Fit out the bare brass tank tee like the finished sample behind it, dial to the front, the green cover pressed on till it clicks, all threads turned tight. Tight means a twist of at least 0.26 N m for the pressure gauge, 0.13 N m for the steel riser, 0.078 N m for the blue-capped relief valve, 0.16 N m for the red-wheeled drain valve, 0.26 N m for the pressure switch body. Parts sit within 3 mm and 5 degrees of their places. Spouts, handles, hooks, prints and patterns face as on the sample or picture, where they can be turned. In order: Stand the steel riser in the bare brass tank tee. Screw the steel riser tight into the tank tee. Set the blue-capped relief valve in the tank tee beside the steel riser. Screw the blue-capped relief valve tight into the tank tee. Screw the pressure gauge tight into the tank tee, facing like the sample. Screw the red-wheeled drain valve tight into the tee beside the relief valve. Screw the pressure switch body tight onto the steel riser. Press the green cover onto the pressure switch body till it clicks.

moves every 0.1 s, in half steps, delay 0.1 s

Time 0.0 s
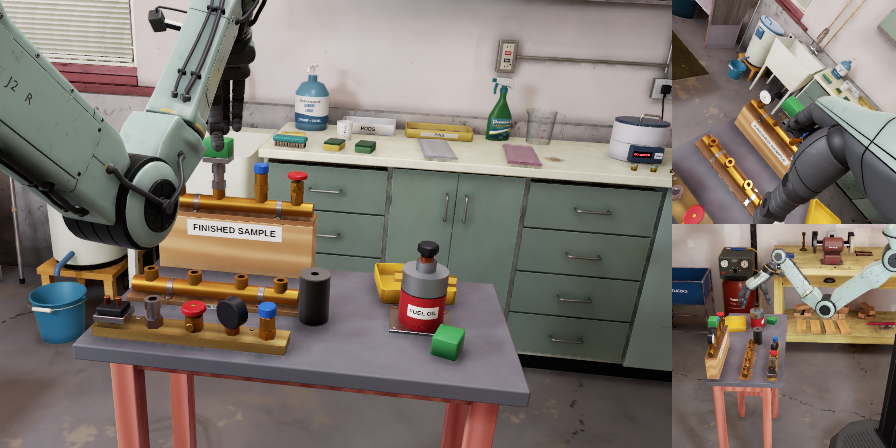C520 R456551487500600500479500598115t519487648i527625649m505626650r484626645e447553400

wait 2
Ri501500500m501500500r500488501
Ri502500500m502500500r500451492
Ri503500500m502500500r502430465
Rm502500500r503439438
Rr504471444
hold
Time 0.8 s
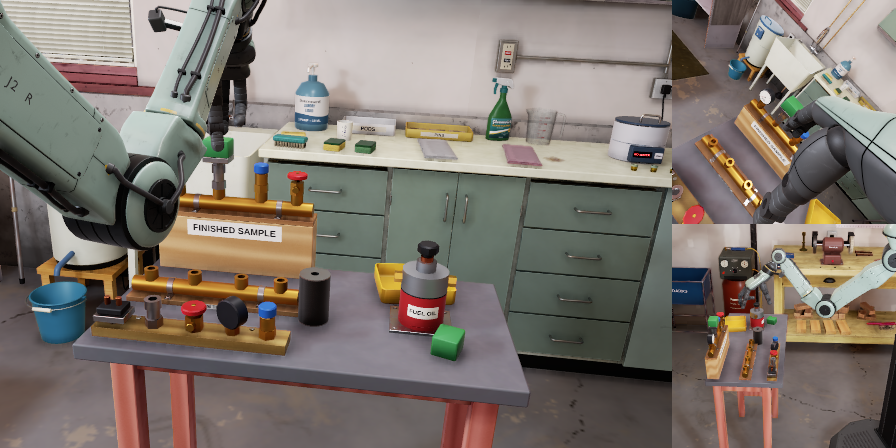C520 R456551487500600500480500598115t519487647i530625649m508626650r487550599e447553400

hold
hold
R500494500r500500499
R500482500e500482500
R500466500e500464500
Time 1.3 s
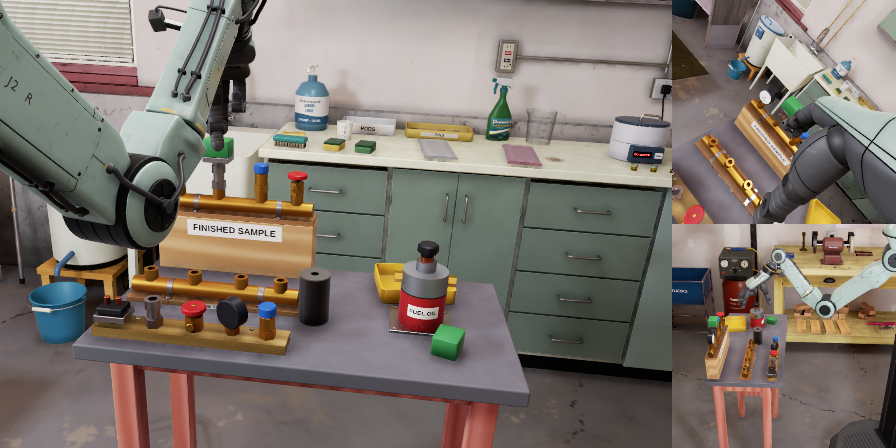C520 R456550487500600500479500598115t519487647i530625649m508626650r487548580e447552400

R500452500e500454502
R500450498e500454504
R500452498e500456502
R500458500e500458500
R500462500e500460500
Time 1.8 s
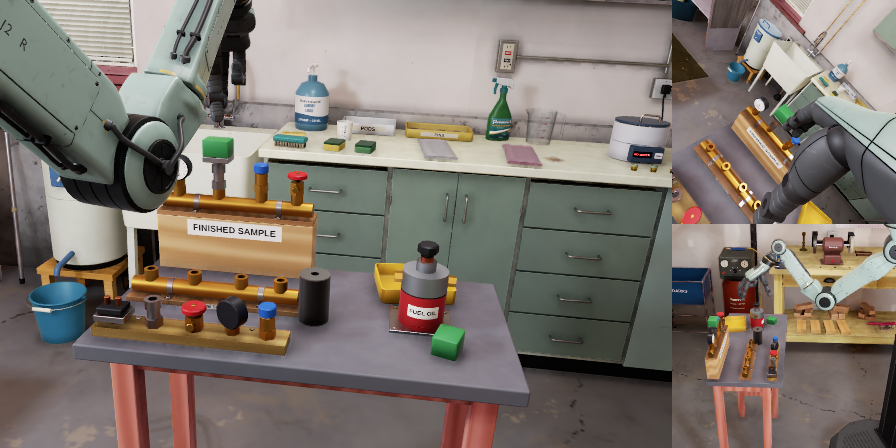C520 R456537487500600500480500598115t519487647i530625649m508626650r487548580e447539400

R500472500e498466496
Re498480494
R498498500
hold
hold
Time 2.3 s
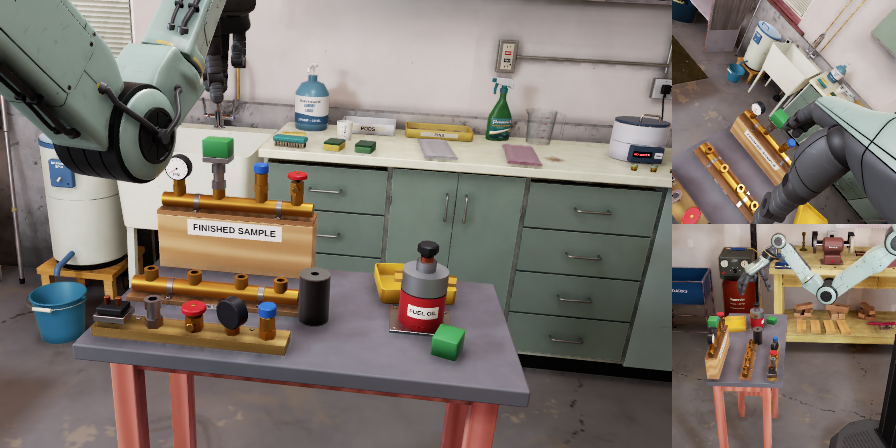C520 R456533487500600500479500598115t519487647i530625649m508626650r487548580e447535399

hold
hold
B502500495
B504500486
B507500475
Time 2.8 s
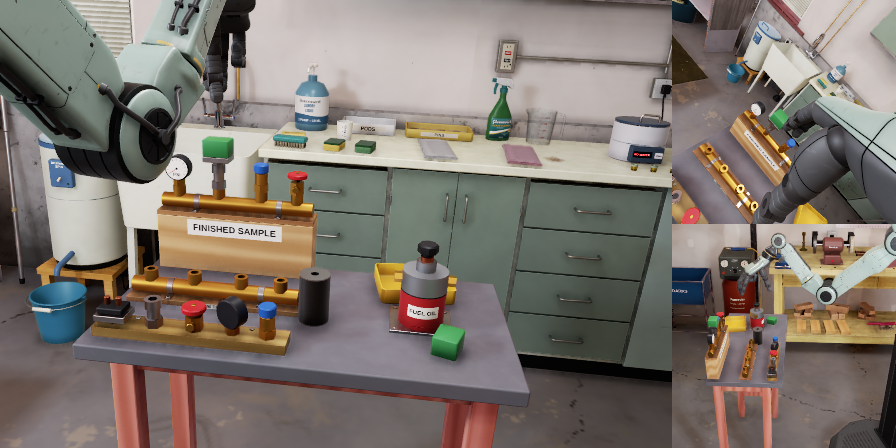C520 R457533487500600500480500598115t519487647i530625649m508626650r487548580e448535400

R504500502 B511500466
B514500458
R504502502 B515499450
B517499444
B519499441
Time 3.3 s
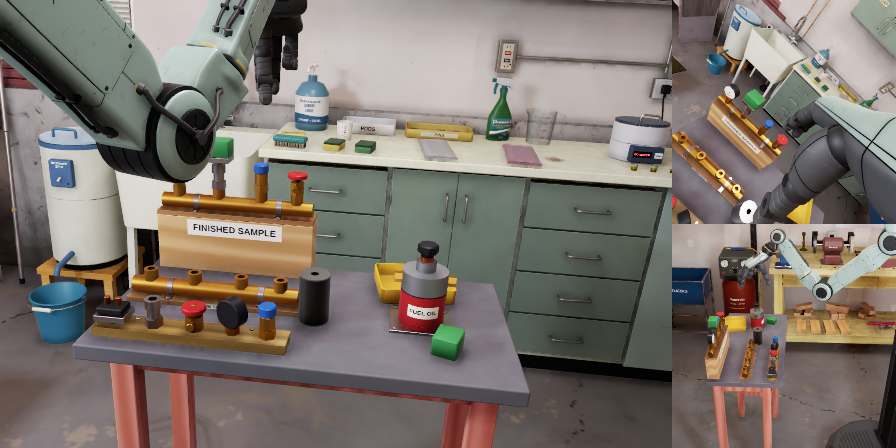C520 R484533488500600500496500600115t519487647i530625649m508626650r487548580e462534403

B519499439
B520499436
B520499436
B519499438
B518499442
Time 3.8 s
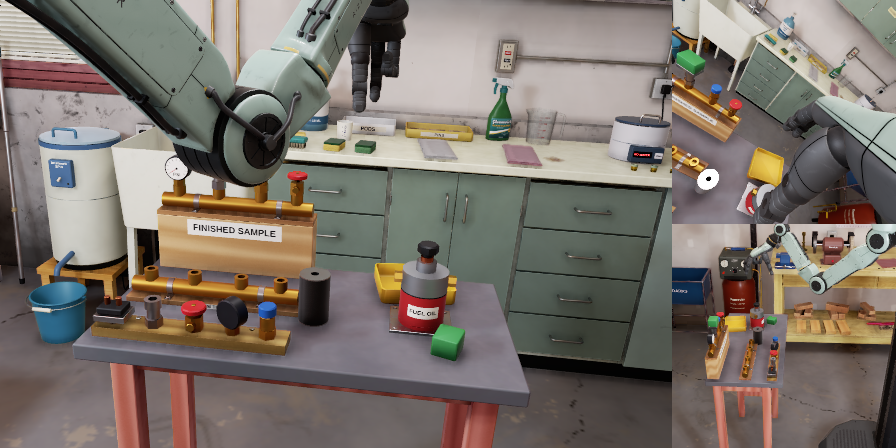C520 R527533479500600500522500598115t519487647i530625649m508626650r487548580e482534402

B517499447
B514499454
R498498500 B512499462
B509499471
B506500481
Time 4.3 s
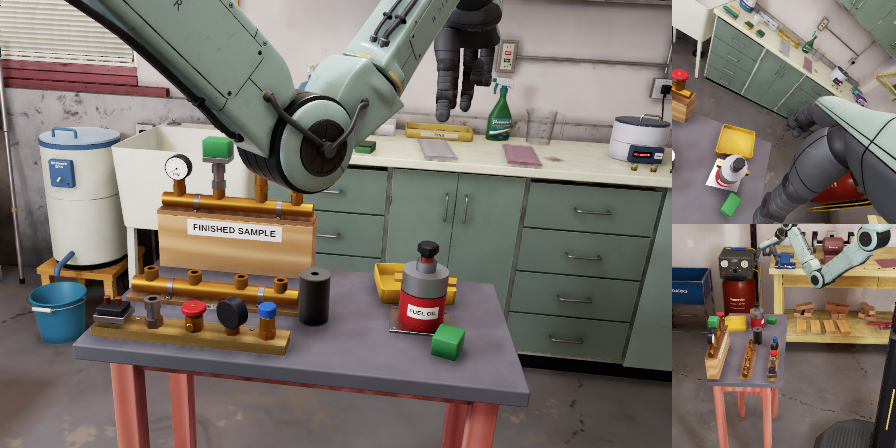C520 R551533468500600500537500593115t519487647i530625649m508626650r487548580e496534399

R496500500 B503500490
hold
hold
R498498500
hold
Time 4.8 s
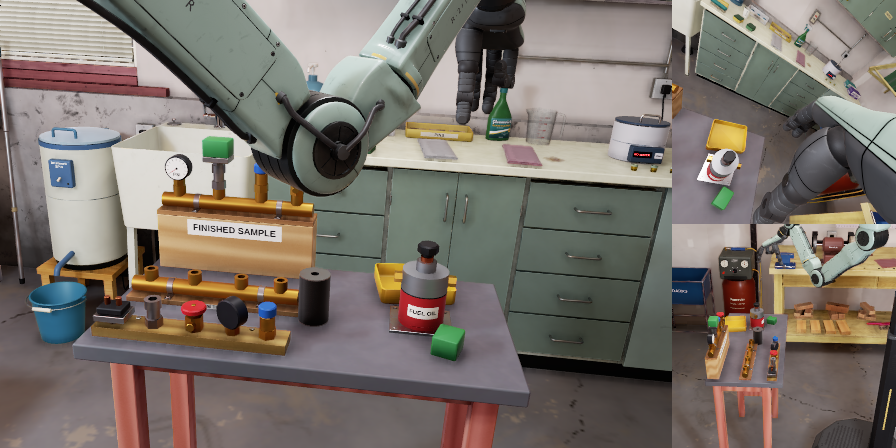C520 R554533466500600500539500592115t519487647i530625649m508626650r487548580e497535399

hold
R498502500i500499500
R482510501500496500500t500504501i500494501m500496500
R464522500500494500500t500507501i500491501m500493500
R440536500500490500500t500510501i500489500m500490500
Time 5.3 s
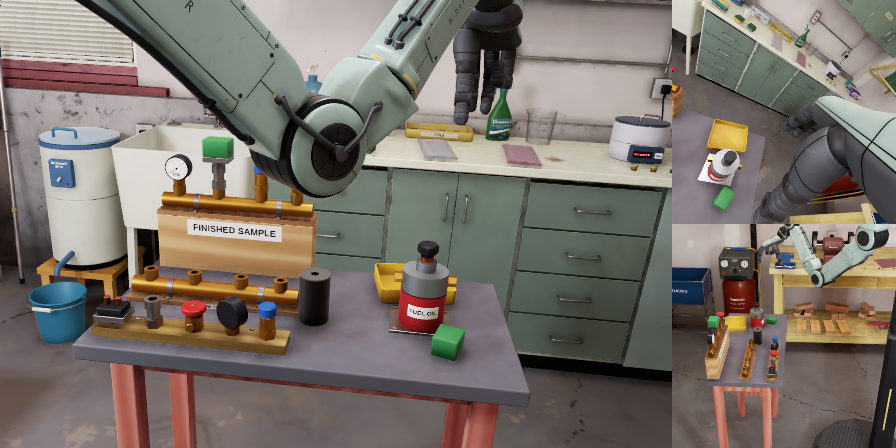C520 R552534466500600500537500593114t520489648i530621650m508624650r487548580e494537398

R422548501500486500500t500510500i500489500m500489500
R408558502500482500500t500510500i500490500m500489500
R402560503500482500500t500511500i500490500m500489500
R402562503500482502500t500511500i500489500m500489500
R402562503498482502500t500511500i500489500m500489500
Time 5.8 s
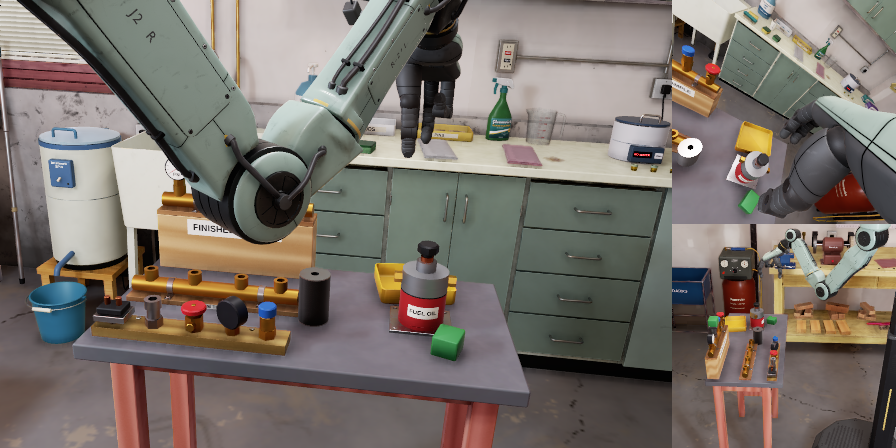C520 R529549466501600501524499597081t520505649i530604650m508607650r487548580e477550392

R402562501498480502500t500511500i501489500m500489500
R404560503500480502500t500510500i500495500m500489500
R404562503500482502500t500509500i500495500m500495500
R402562503500482500500t500502500m500495500
R402562501500482500500t500502500
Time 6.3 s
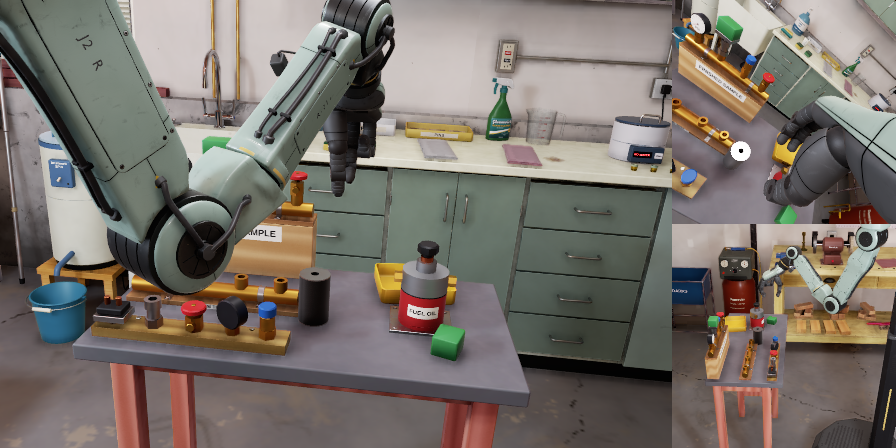C520 R502566467500600500506500600052t520521649i530591650m508592650r487548580e459560382

R402562501500482502500t500502500i500498500
R402560503500482502500t500511498i500494499m500494498r500500497
R402560503500482502500t500501500i501500500m501500500r499500500
R404562503500482502500i500501500m500501500r500500501
R402562503502480502500m500503501
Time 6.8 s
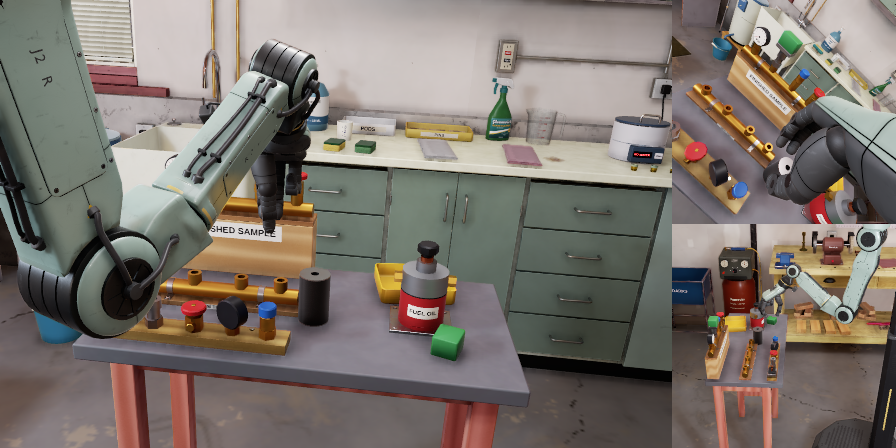C520 R475583467500600499489501599043t520526648i531588650m508588649r486548579e445564370

R402562503502480502500i500501500
R404562501500482500500
R404562503500482500500
R404560503502482502500
R410556502502484502500
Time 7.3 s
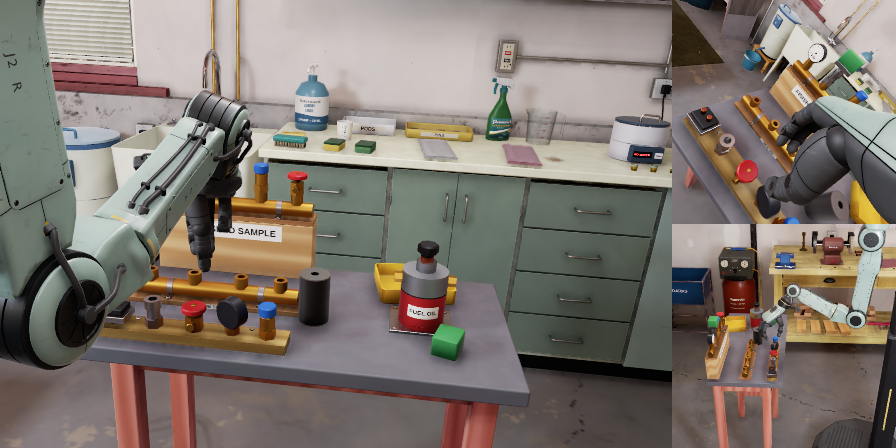C520 R448600468501600499471501596048t520522649i531589650m508590650r487548580e439565360

R420550504500486502500
R440538502500488502500
R462524503502492502500
R484510501
R496502500
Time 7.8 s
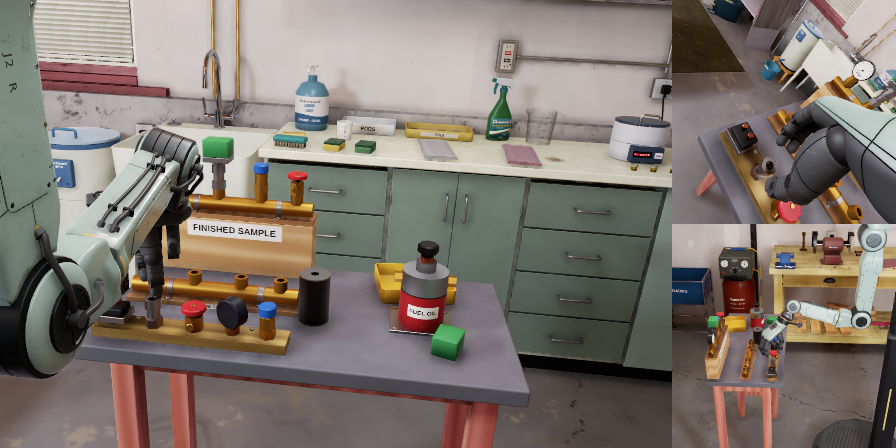C520 R431610468501600500461500592048t520522649i531589650m508590650r487548580e438565357

hold
hold
hold
R500510502t500503500i500498500m500498500
R502520500t500506500i500495500m500495500
R502526500
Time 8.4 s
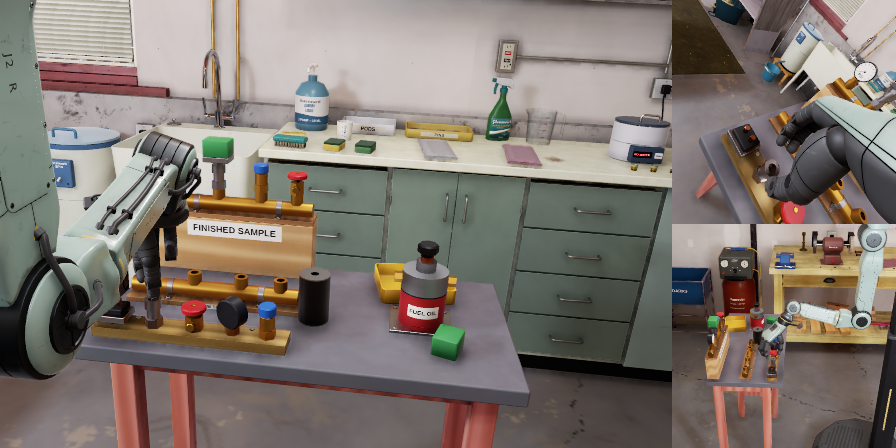C520 R431612468500600500461500592046t520524649i531588650m508589650r487548580e438565357

R502528500t500505500i500495500m500495500
R500526500t500504500i500495500m500495500
R500520500t500504500i500495500m500495500
R500514500t500504500i500495500m500495500
R500508500t500504500i500495500m500495500
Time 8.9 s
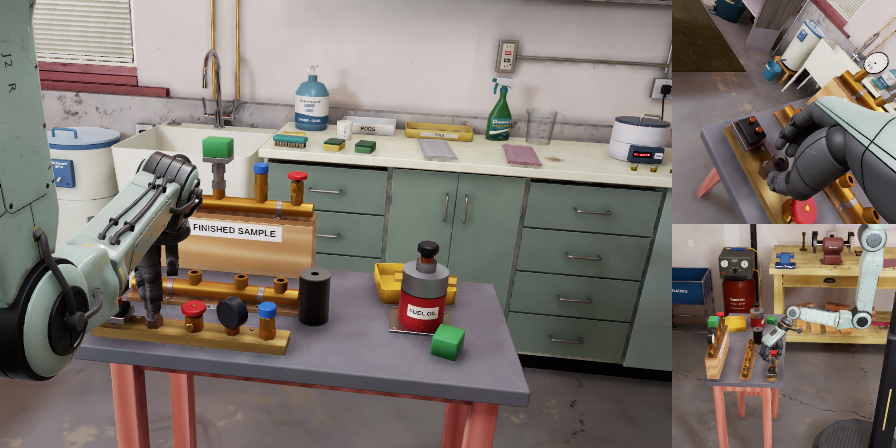C520 R431618468500600500461500592031t520531649i531580650m508580650r487548580e438565357

R500504500t499500500i500495500m500495500
Rt500499500i500495500m500495500
Ri500495500m500495500
Rt500499500i500495500m500495500
Ri500494500m500495500
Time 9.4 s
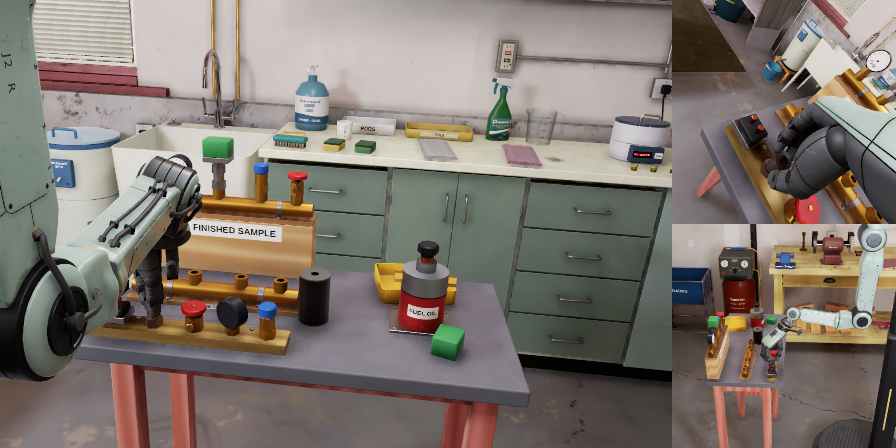C520 R431619468500600500461500592023t520531649i531573650m508573650r487548580e438565357

Ri499500500m500498500
Rt501518496i499494498m500495497r500500498
R500498500t503533490i497488495m499489494r500500496
R500482500t505542483i497481492m499483491
R500460502t505539484i497480492m499482491r500500496
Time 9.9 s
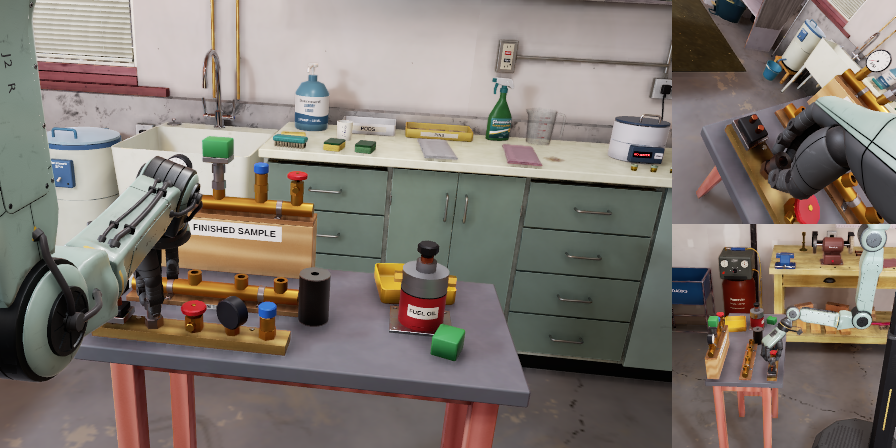C520 R431619468500600500461500592018t519534649i531572650m508571650r487548577e438565357

R503436508500496500500t505539484i496478491m499481490r500500497
R506420522500490500500t504535487i496480492m498482492r500500497
R515422549498478500500t504538485i495478491m498481491r500500497
R523438575498464500500t504539484r500501497
R528464588498458500500m500483491r500501497
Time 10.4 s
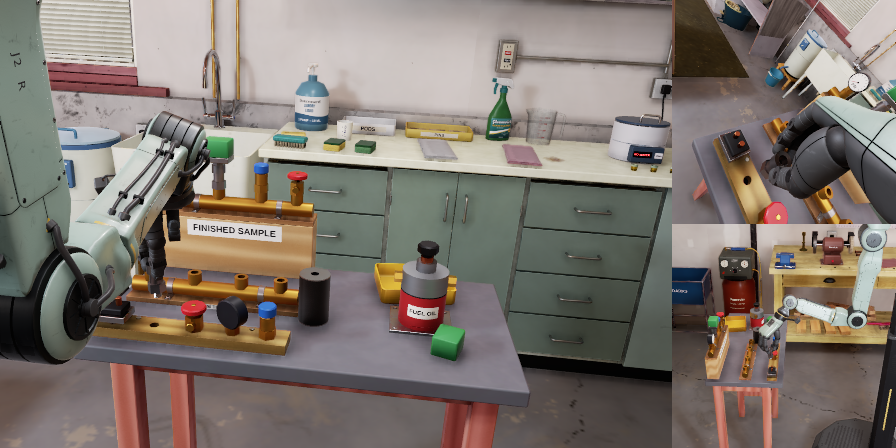C520 R434599478501600500447500585017t520535649i530572650m507569649r487549572e441564373

R528486590500456500500r500501497
R526500584500460502500
R523512573500466502500r500501498
R518522559500470500500
R510530535502482500500
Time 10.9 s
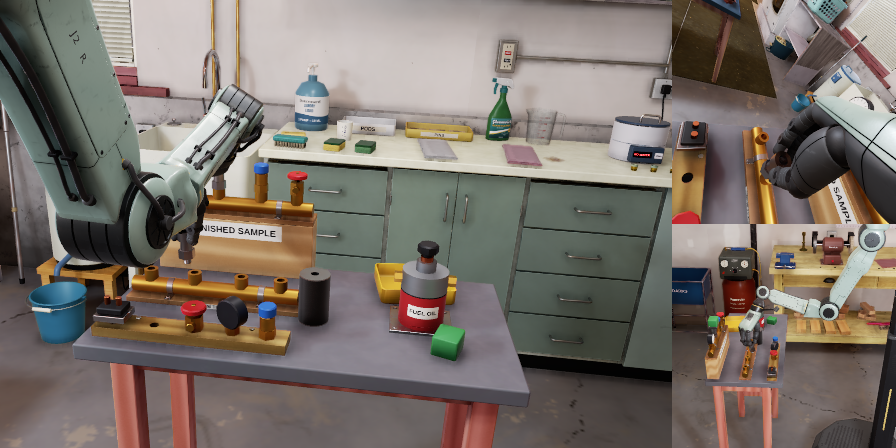C520 R440600498500600499422500562017t520535648i530572650m507569649r487550569e449553403

R505532514502494500500r499502499
R502522500
hold
hold
hold
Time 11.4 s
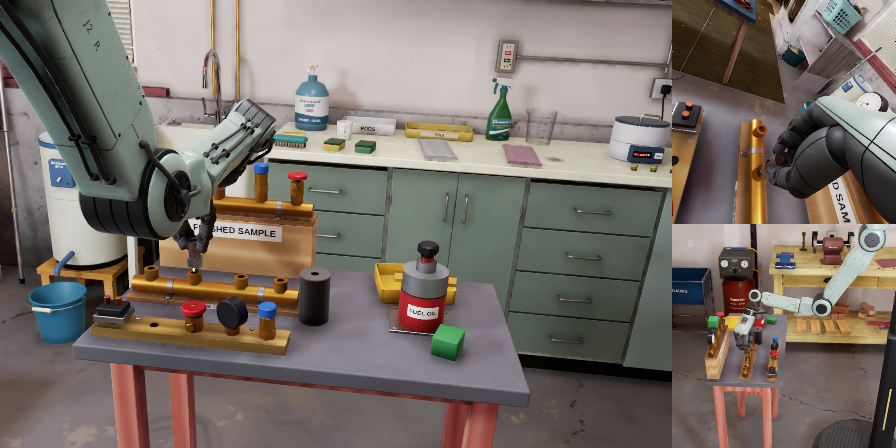C520 R441605501500600500418500558017t520535648i530572650m507569649r486552567e449552404

hold
R498502500
R496504498t503539484
R498506498
R500508500
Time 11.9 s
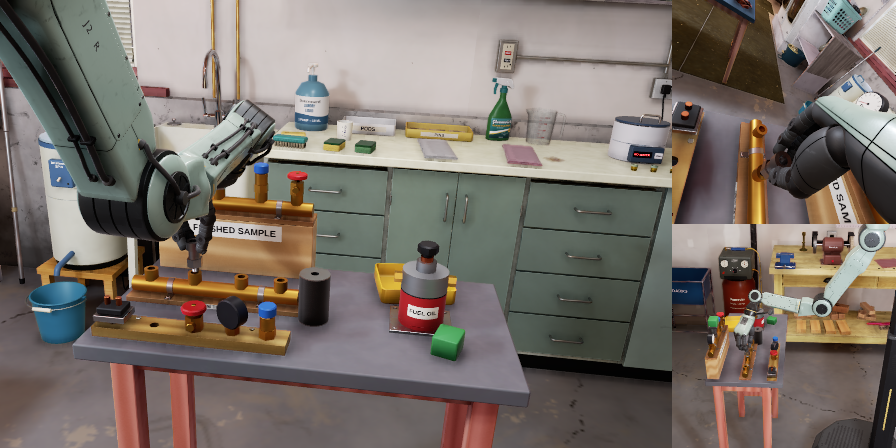C520 R441606501500600500419500558017t520535648i530572650m507569649r486552567e449553404

R500510500
R500510500
R500510500
R500500500
hold
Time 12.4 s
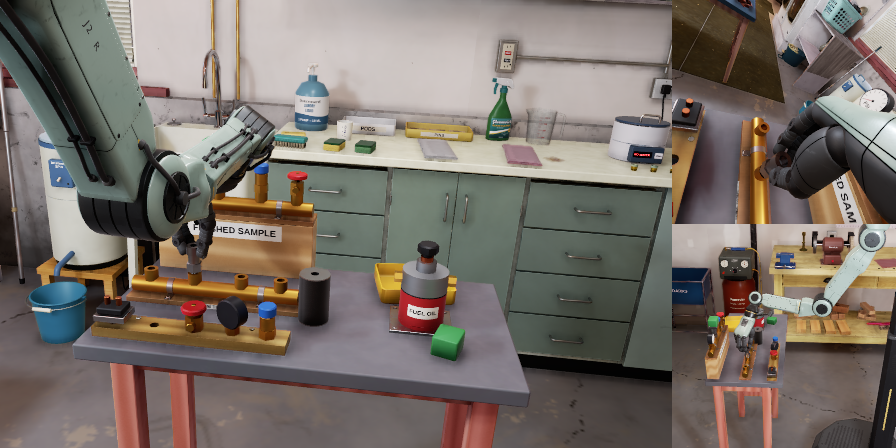C520 R441608501500600500419500558017t519535648i530572650m507569649r486552567e449552404

hold
hold
hold
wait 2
R500500500500504500500
R500502500500512500500
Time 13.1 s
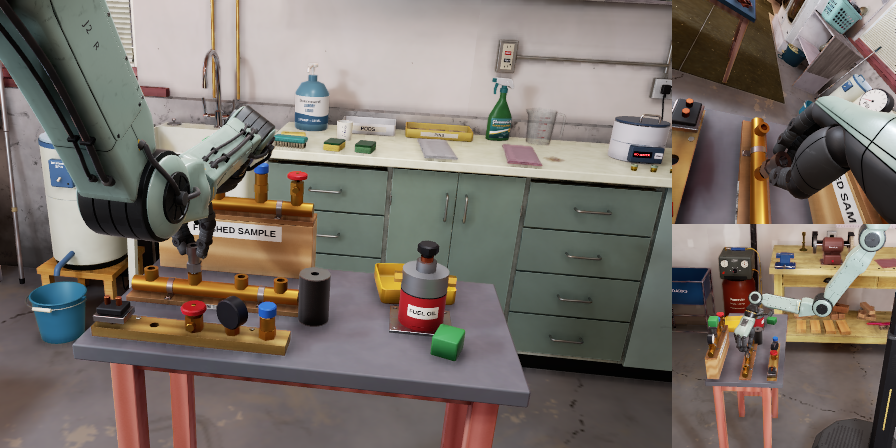C520 R441608501500600500419500558017t519535648i530572650m507569649r486552567e449553404

R500502500500526498500
R500502500500538498500t503539484m500484492
R500502500500542500500
R500502500500542500500
R500502500500542498500
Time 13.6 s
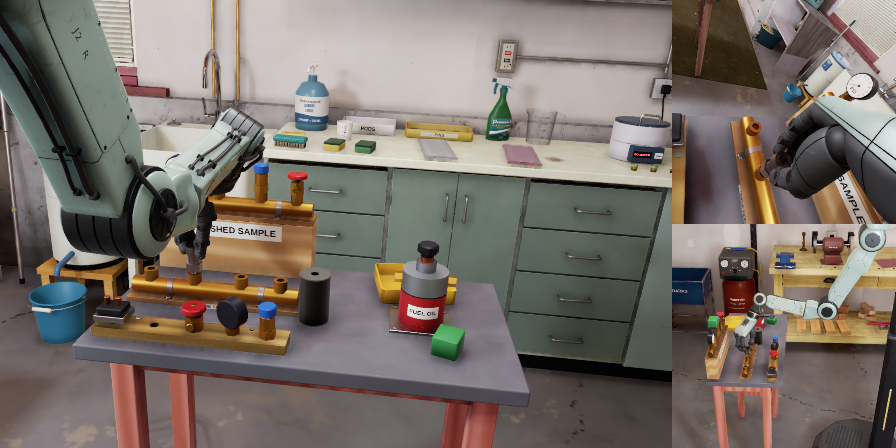C520 R441608501499600500439500580017t518535648i530571650m508570649r486552567e446557395

R500502500500538498500
R500502500500522500500
hold
hold
R500502500500500498500t504530490i498483494m499487494
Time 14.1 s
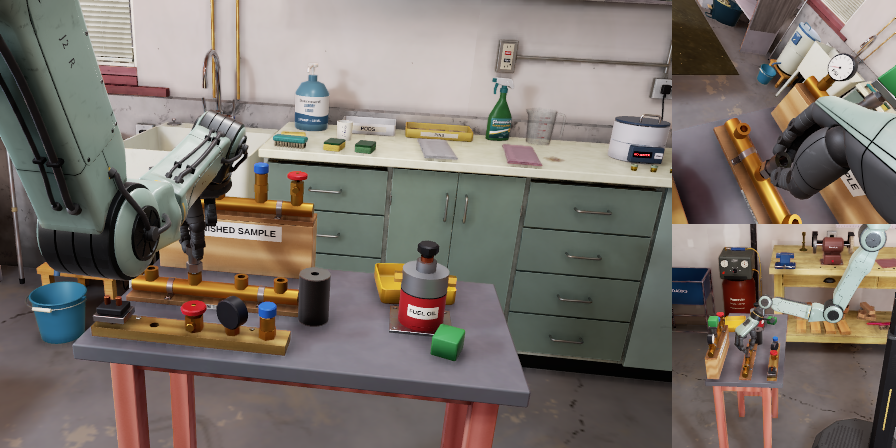C520 R441608501499600500458500591016t517535648i530571650m508570649r486552567e444559392

R498500500t501510497i500494498m500495498
Rt500499500i499500500m500501500
R500500498i499501500
R500496498i499501500m500501500
R500488498t501500500i500501500m500501500
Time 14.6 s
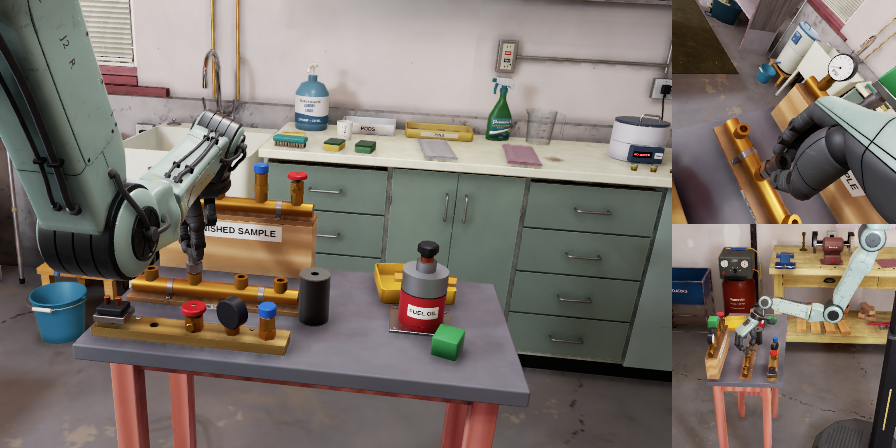C520 R441608501500600500458500591021t516532649i530573651m508572650r486552567e444559391

R500480498t500498500i500503500m500502500
R500478500t501495499i500508499m500508499r500498503
R500480500t502493500i500511499m500512499r501497507
R500486500t502497500i501508499r501497508
R500494500t502500500i501503500m500504500r500498508
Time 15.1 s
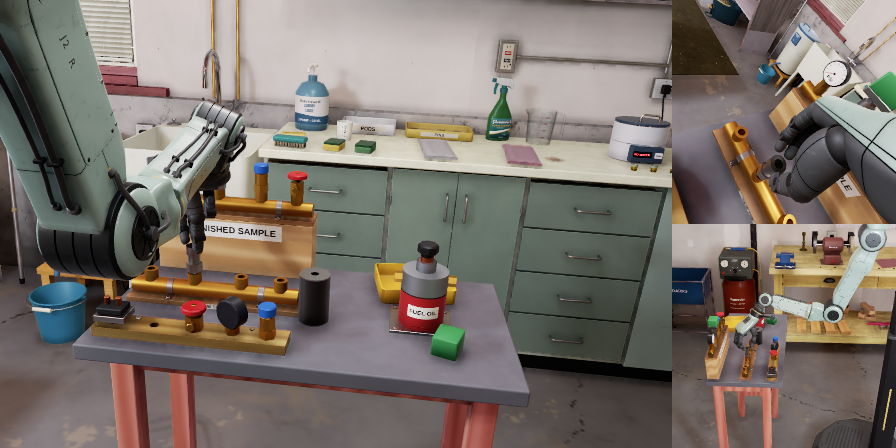C520 R441603501500600500458500591036t518527648i530582650m508582649r486549572e444559392

Rt501502500
Rr500500504
hold
hold
R502506500
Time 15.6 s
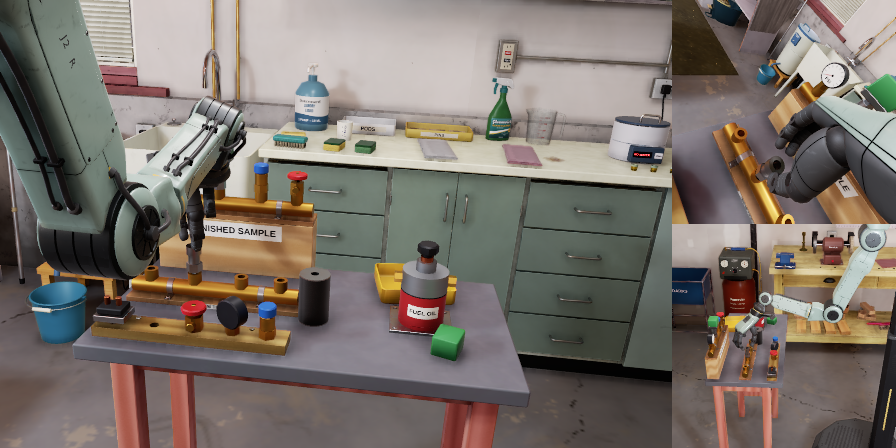C520 R441603501500600500458500591036t519528648i531583650m508584649r487548580e444559392

R500514500
R500520500
R498520502
R489518511
R477514520
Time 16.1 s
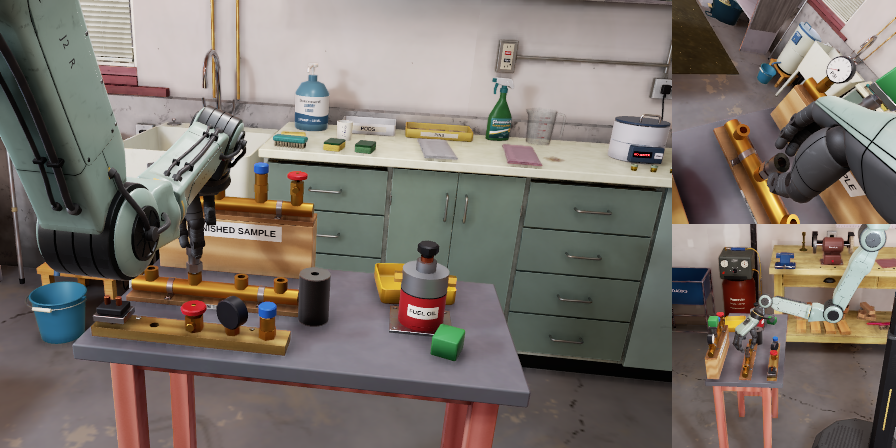C520 R440608502500600500458500591037t519528648i531583650m508584649r487549580e444558392

R473508520
R475502520t501506500
R480500527t500510499
R489500537t498513499
R509500537t495513498
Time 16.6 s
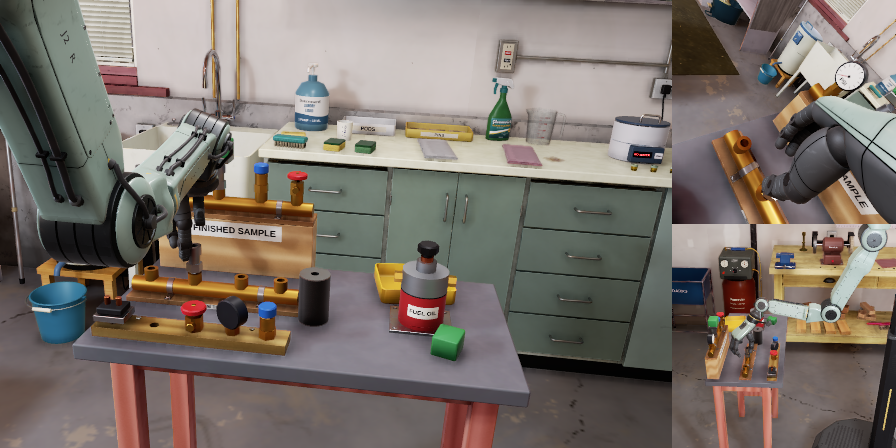C520 R434609508500600499458501591038t524527649i531583650m508584649r487549580e442556397

R530500530t494508498
R540500505t492503499
R537502481t493497500
R522504466t495492502
R503504462t499488503
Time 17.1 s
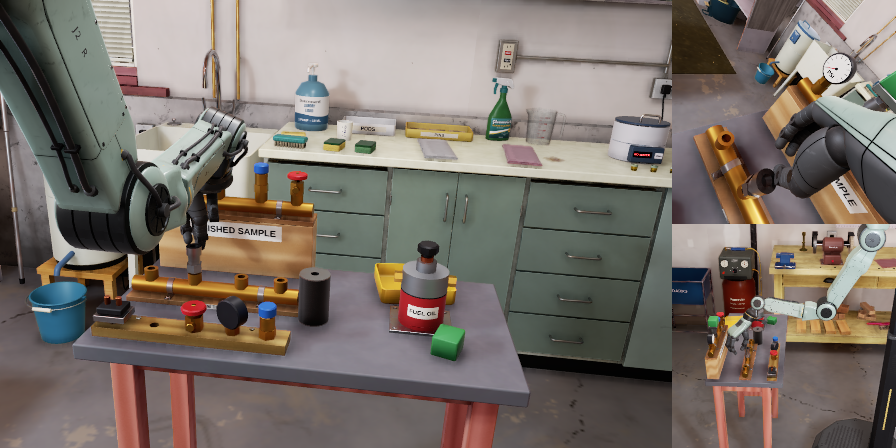C520 R442609509500600500458500591025t514539646i531583650m508584649r487549580e445556399

R486504467t502488503
R474504478t507490502
R467504490t510496501
R468500504t512502500
R475500514t510508500
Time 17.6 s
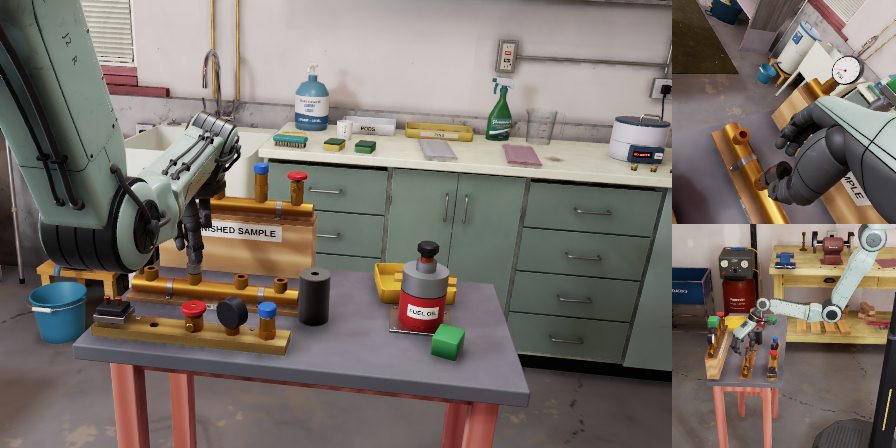C520 R437609504500600500458500591046t518518650i531583650m508584649r487549580e443558394

R485500517t506511499
R495500512t501511499
R500498506t499509499
Rt496507499
Rt495505499
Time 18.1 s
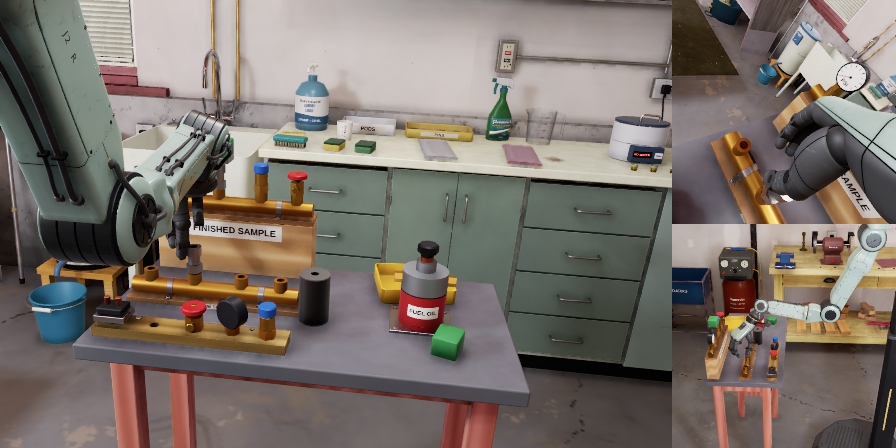C520 R434609506500600500458500591033t525531649i531583650m508584649r487549580e442557396

Rt494503499
Rt493501499
R502500502500496500500t493500500
R494500504500470500500t493498500
R488498507500444500500t493498500
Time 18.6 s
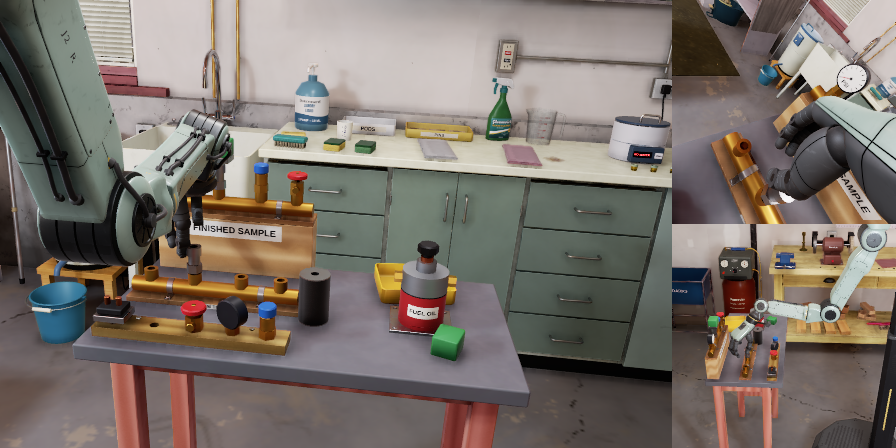C520 R433609507500600500450500587032t522533648i531583650m508584649r487549580e443556398

R497498510500434500500t493497500
R509500511500430502500t493497500
R522502500498428502500t492494501
R531504482498426502500t494491501
R528502466498424502500t498488502
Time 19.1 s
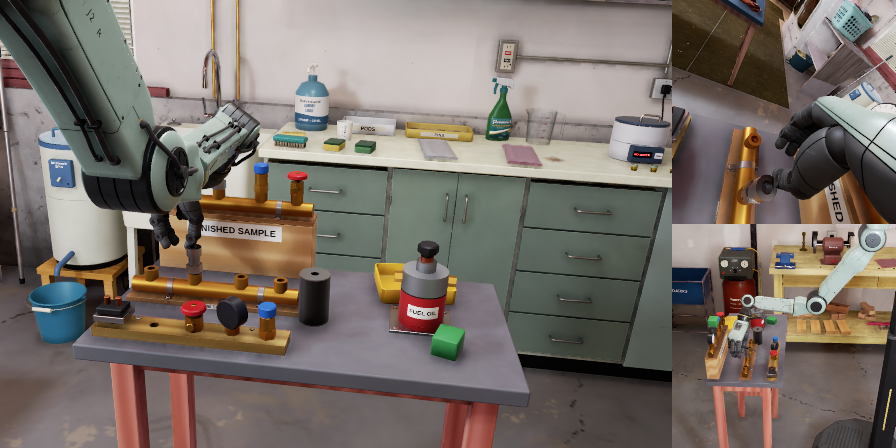C520 R435609508501600500408501539031t513534648i531583650m508584649r487549580e449545416

R519500457500422502500t502490501
R507498457500424500500t505494501
R501500462498426500500t506498501
R506500470498446500500t507502500
R521500479498476500500t506505500
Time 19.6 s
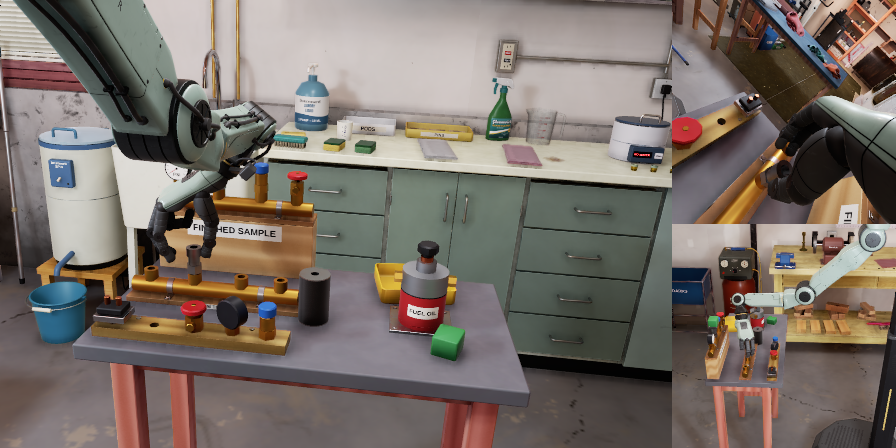C520 R439609498500600501403500474043t517521649i531583650m508584649r487549580e451535427

R524500492t505507499
R517498509t501505500
R505496520
R496492524
R491492519t499501500
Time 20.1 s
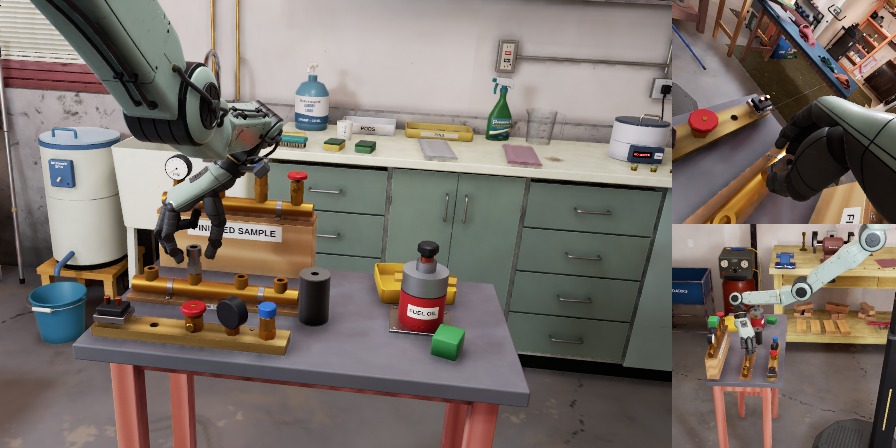C520 R442609500500600500404500472036t520529649i531583650m508584649r487549580e453530432

hold
R500498500
hold
hold
hold
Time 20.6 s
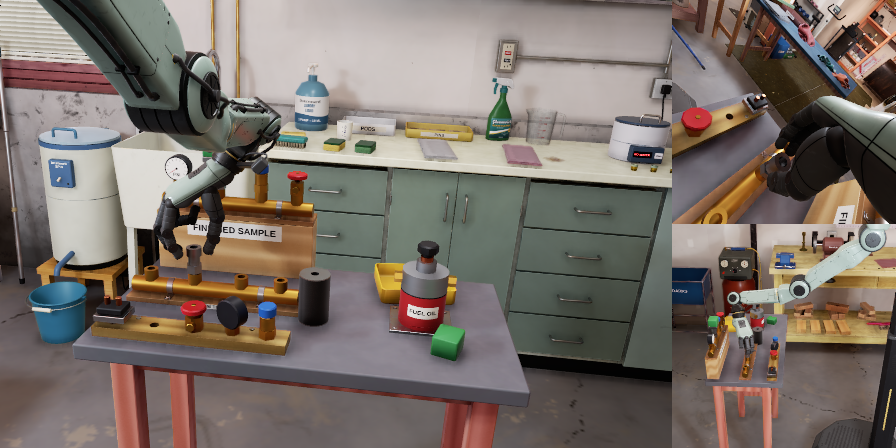C520 R441608501500600500404500472036t520529649i531583650m508584649r487549580e453529433

hold
R500502502
hold
hold
hold
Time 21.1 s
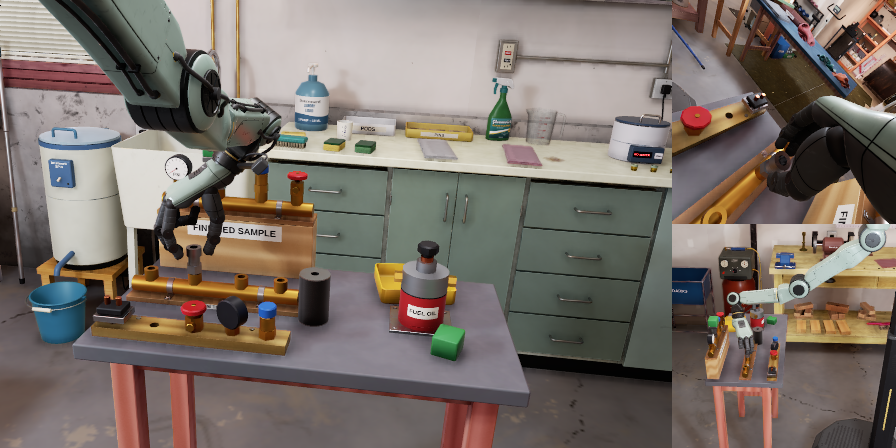C520 R441608501500600500404500472036t520529649i531583650m508584649r487549580e453528433

R500502500t500503500i500499501m500499501
Rt500506500i500496501m500496501
Ri500495500
R500500500t500505500i500493500m500494500
Rt499500500i500493500m500494500
R498500500500502500500t500499500i500494500m500494500
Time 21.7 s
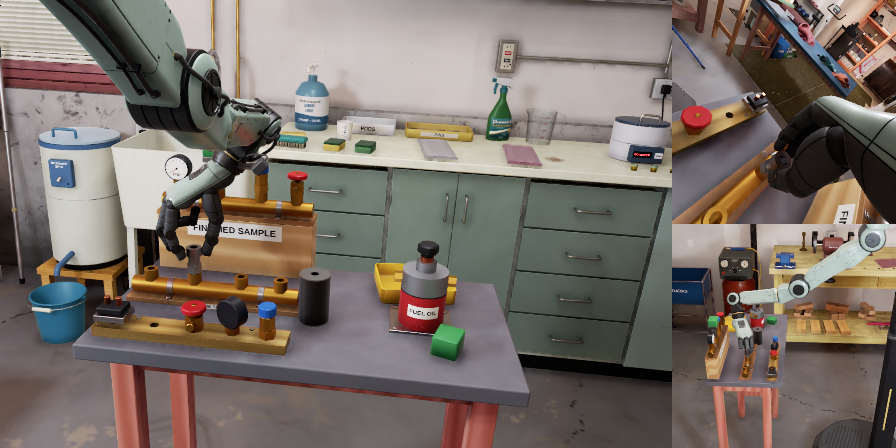C520 R441609501500600500404500472025t520534649i531577650m508578650r487549580e453528434

R498500500500508500500i500493499m500494499
R500500500500518500500i500498499m500494499
R502500500500534500500m500494499
R502500502500548500500t500510498i499495499m500497499
R502500500500558500500t502525493i498487496m499492496r500500497
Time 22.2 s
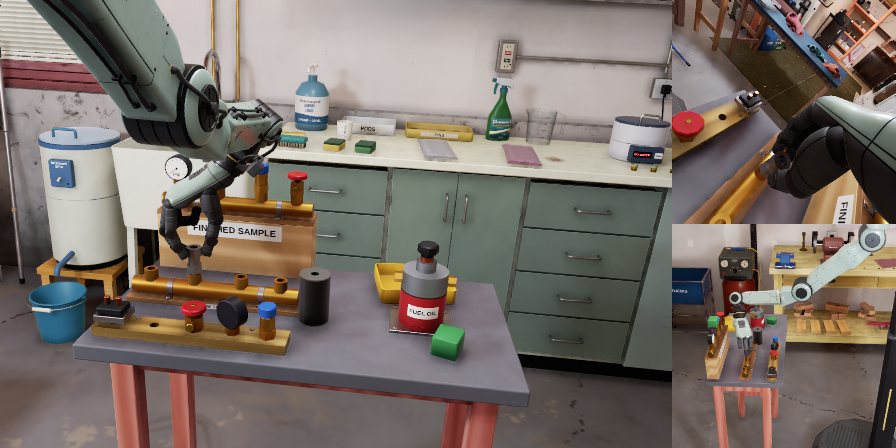C520 R441609501500600500400500491021t520532649i531573650m508571650r487549580e453537425

R502500500500566500500t504538486i497480493m499485492r500500496
R500500500502572500500t505540483i496479491m499483491
R498500500502574500500t506540483i495478491m499482491r500500497
R498500500500576500500i495478491r500500497
R498500500500576500500r500500497
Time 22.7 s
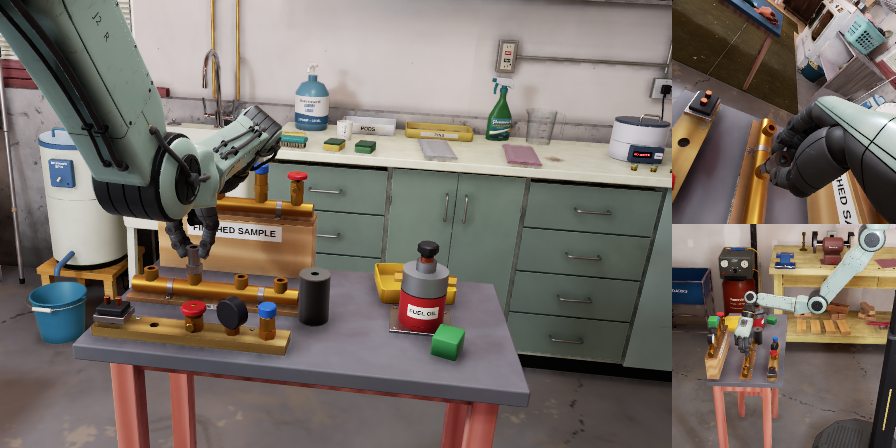C520 R441609501500600499420500560016t518536649i532571650m509570649r487549574e449553404

R498500500502574498500r500500497
R498500500502570498500r500501497
R498500500502564500500
R498500502500560500500t508540483r500501497
R498500502500560498500
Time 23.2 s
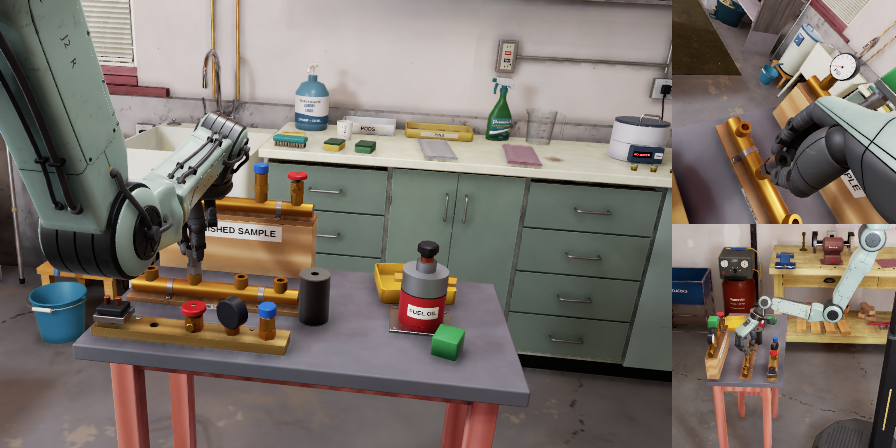C520 R442609501499600500472500596015t517536649i533570650m509570649r487550570e443560389

R496500502500560498500
R496500502500558498500t510540483r500501498
R496500502500558498500
R496500502500558498500
R496500502500558498500
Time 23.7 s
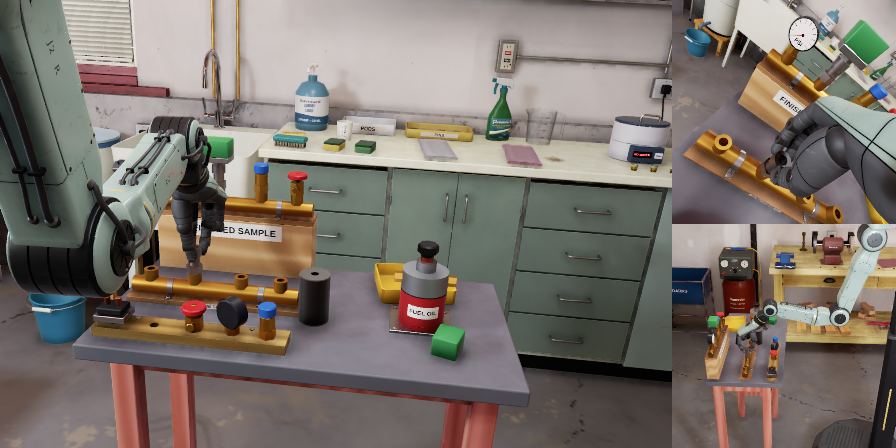C520 R442609501499600500528500596015t518536649i533570650m509570649r487551567e438561385

R496500502500560498500
R496500504500562498500
R496500504500564498500
R496500504498568498500
R496500504498572498500t511540483i494478491r500501500
